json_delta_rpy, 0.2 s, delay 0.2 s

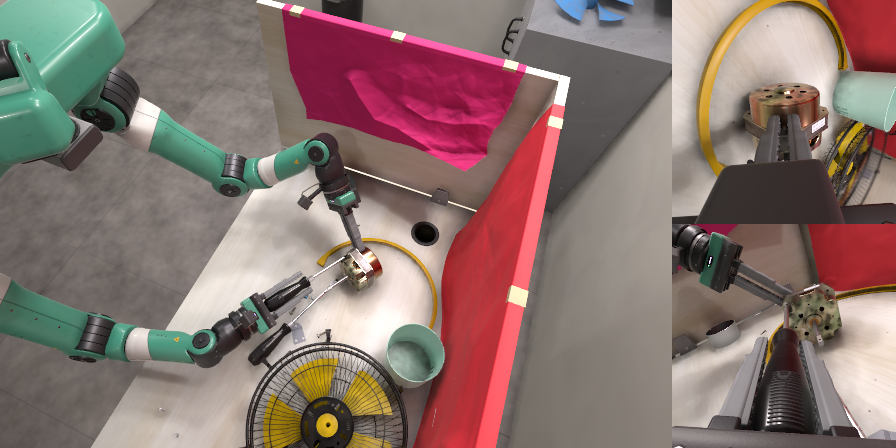R 425 115 822, 47 88 -10, 78 -47 -42, 32. L 509 252 831, 55 -41 -73, 63 -36 68, 7. Base. Camera 641 -187 1714, -20 46 -86, 92 39 0

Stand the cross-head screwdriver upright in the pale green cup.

{"right": {"position": {"x": 1.4, "y": 1.0, "z": -0.1}, "rotation": {"roll": -3.6, "pitch": -6.2, "yaw": 0.1}, "grip": 0.28}, "left": {"position": {"x": -1.2, "y": -1.2, "z": -0.2}, "rotation": {"roll": -0.8, "pitch": -1.5, "yaw": 0.2}, "grip": 0.00}}
